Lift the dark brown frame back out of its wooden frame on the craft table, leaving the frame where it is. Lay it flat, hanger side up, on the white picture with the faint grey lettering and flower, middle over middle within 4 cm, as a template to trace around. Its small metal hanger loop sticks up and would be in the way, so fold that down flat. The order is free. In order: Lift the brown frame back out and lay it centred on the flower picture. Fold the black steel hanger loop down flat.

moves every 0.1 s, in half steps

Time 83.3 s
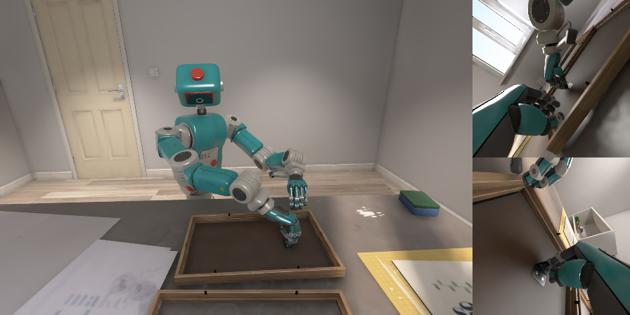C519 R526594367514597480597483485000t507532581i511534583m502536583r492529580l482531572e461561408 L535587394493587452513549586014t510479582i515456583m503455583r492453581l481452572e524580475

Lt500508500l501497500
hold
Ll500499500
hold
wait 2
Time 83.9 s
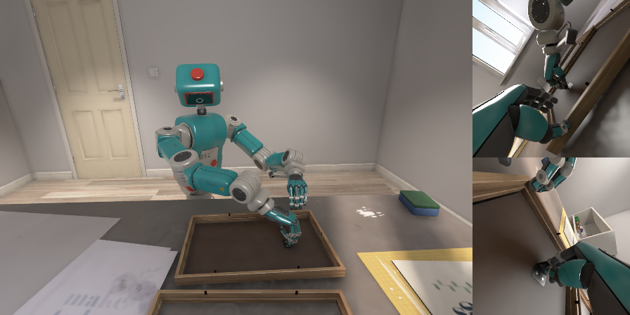C519 R526594367514597480597483485000t507532581i512534583m502536583r492529580l482531572e461561408 L535587394493587452513549586027t510487582i514451583m503450583r492450580l482449572e524580475

hold
hold
hold
L499496504
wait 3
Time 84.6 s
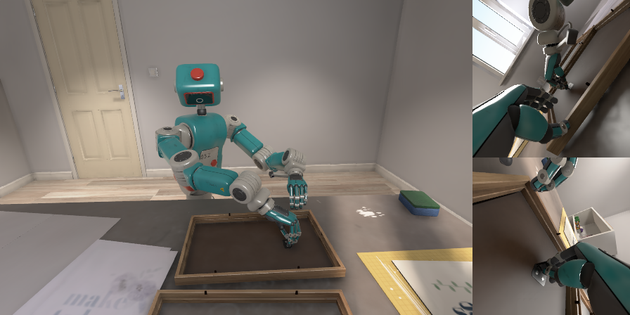C519 R526594367514597480597483485000t507532581i512534583m502536583r492529580l482531572e461561408 L535587394493587452513549586027t510487582i514451583m503450583r492450580l482449572e524580475

L497516503
L497534503
L497534503
L497522503
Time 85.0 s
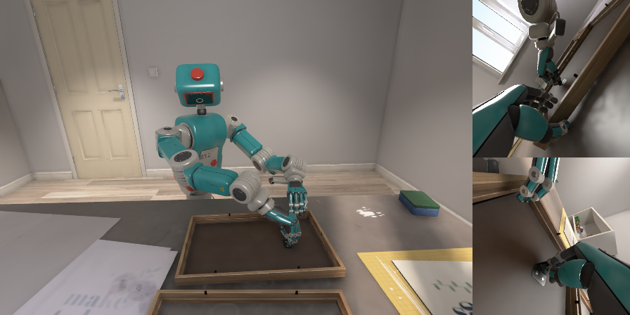C519 R526594367514597480597483485000t507532581i512534583m502536583r492529580l482531572e461561408 L535593394493587452513549586027t510487582i514451583m503450583r492450580l482449572e523582475

L499510504
hold
L499502504503500500500
Lt500497501i500507500m500506500r500505500l500504500
